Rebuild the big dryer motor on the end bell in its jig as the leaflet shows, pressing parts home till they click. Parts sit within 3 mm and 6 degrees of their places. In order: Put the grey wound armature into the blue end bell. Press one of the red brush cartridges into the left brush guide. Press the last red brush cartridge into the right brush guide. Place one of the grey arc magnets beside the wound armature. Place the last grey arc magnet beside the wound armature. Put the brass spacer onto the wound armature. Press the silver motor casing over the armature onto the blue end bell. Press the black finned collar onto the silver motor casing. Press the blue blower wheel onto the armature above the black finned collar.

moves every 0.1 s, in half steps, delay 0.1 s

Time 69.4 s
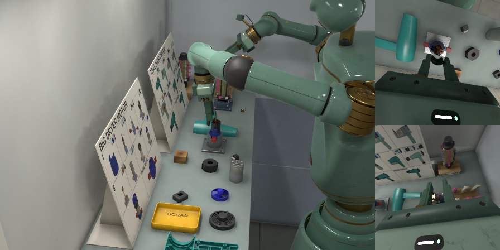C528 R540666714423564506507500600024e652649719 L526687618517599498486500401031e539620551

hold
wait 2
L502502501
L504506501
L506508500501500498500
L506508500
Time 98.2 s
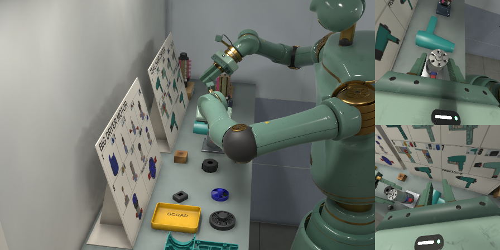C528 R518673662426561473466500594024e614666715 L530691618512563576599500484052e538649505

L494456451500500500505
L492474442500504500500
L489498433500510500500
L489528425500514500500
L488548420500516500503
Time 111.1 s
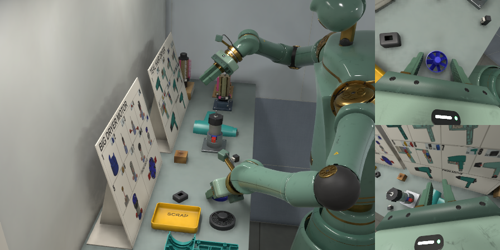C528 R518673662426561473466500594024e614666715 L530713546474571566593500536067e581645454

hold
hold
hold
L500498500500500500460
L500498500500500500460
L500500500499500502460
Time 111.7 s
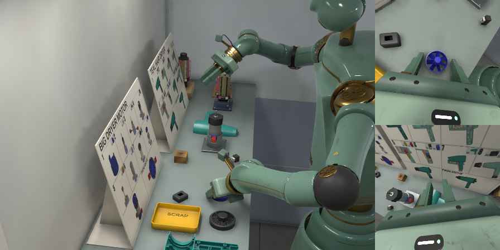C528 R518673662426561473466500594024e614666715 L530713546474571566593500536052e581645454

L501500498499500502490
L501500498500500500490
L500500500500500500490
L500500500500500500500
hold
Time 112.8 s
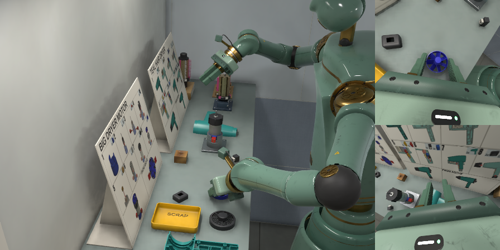C528 R518673662426561473466500594024e614666715 L530710546474571566593500536051e581644454

L502444565
L504446588
L506446597
L505446599e418506553
L505444600502500501500
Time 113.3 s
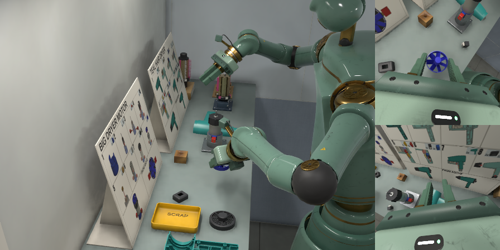C528 R518673662426561473466500594024e614666715 L531696565474571565593500536051e571645460

L505444600
L507446601
L507446601
L505446599e429480597
L505450592e440472594
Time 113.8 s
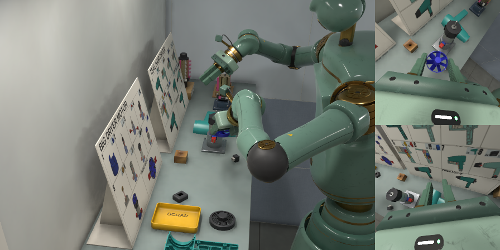C528 R518673662426561473466500594024e614666715 L533682591474571566593500536051e549645480

L505456584
L506476564
L503494542
L501504519
L500506506
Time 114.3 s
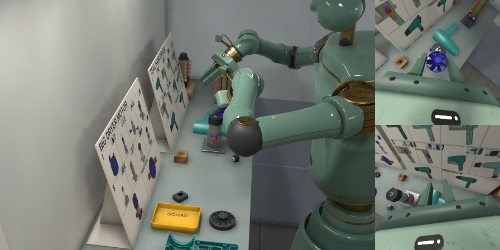C528 R518673662426561473466500594024e614666715 L534676608474571566593500536051e538641500

L502504501
hold
hold
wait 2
L492498523
L481500547501500498500
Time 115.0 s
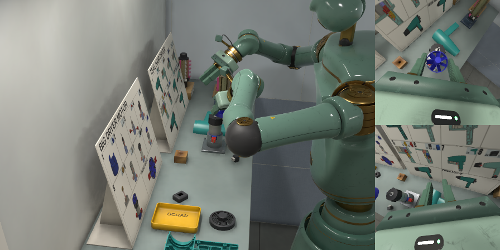C528 R518673662426561473466500594024e614666715 L534677608474571566593500536051e538641500

L480502553499498498500
L485502542
L492500523
hold
hold
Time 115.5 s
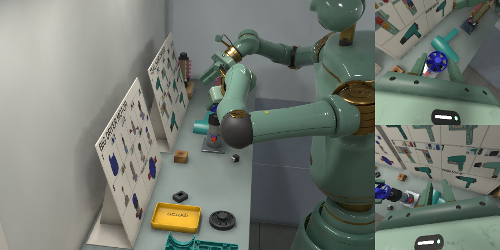C528 R518673662426561473466500594024e614666715 L530677619475572565593500537051e535642511

hold
L502502501
L502506501
L502510501500502500500
L501510498
L501510498
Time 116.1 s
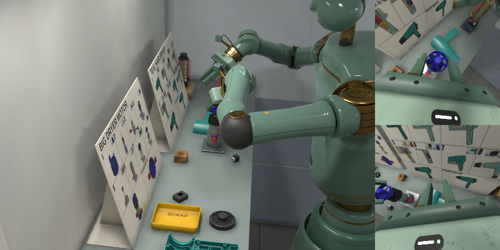C528 R518673662426561473466500594024e614666715 L530679619475571565593499536051e536643511

L501512498
L502512501
L502512501
L502510501
L502510499
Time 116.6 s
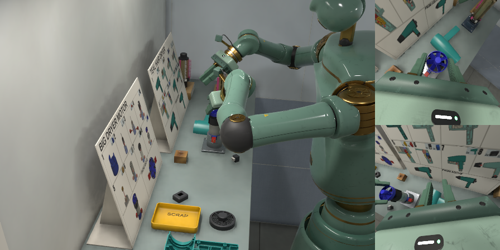C528 R518673662426561473466500594024e614666715 L530682619475571565593499536051e536645511

L502512499
L502514499
L500500500500500500500
L502500501499500498500
hold
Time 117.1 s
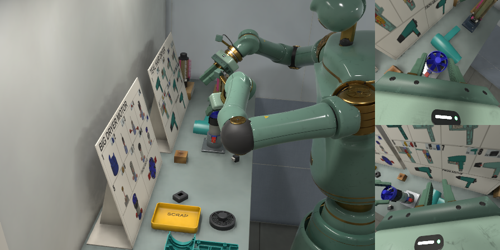C528 R519673662426561473466500594024e614666715 L530683619474570566593500536051e536646510

L502500499
hold
hold
L502500499501500498514
L502500499499500498511
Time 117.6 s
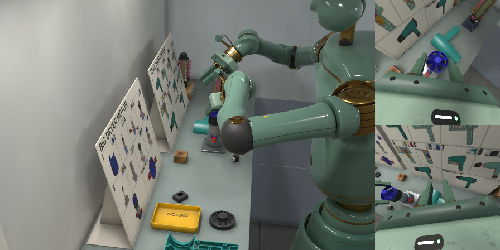C528 R518673662426561473466500594024e614666715 L530683619475571566593500536051e536646511

hold
hold
L500498500500500500504
L504486493
L509470480500500500508
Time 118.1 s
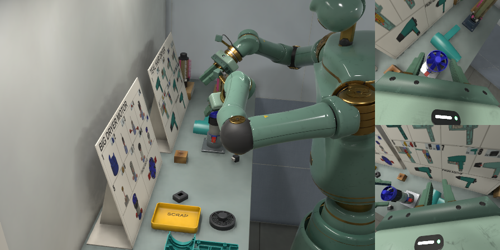C528 R518673662426561473466500594024e614666715 L530683619475572565593499536066e536646511

L512456470
L514450469500500500503
L515442467
L514432464
L514426462
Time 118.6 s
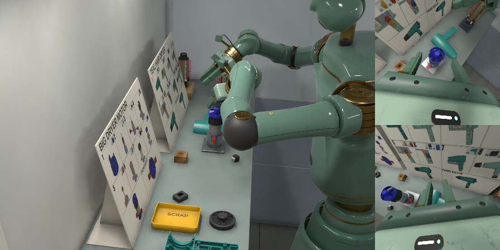C528 R518673662426561473466500594024e614666715 L533670611475571565593499536073e537639504

L514426464500500500503
L512438472
L509456482
L505474489
L503488495
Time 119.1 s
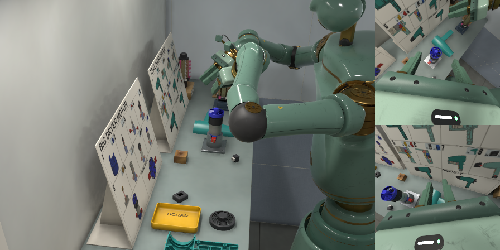C528 R518673662426561473466500594024e614666715 L536655604475571565593499536076e539630497

hold
hold
hold
hold
hold
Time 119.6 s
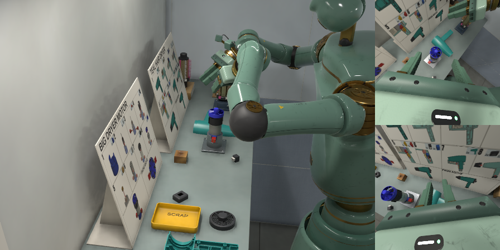C528 R518673662426561473466500594024e614666715 L536654603475571565593499536076e539629497

hold
hold
hold
hold
hold
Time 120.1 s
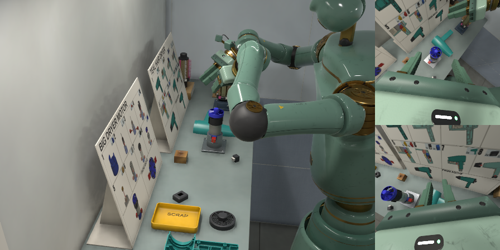C528 R518673662426561473466500594024e614666715 L536654603475571565593499536076e539629497

done
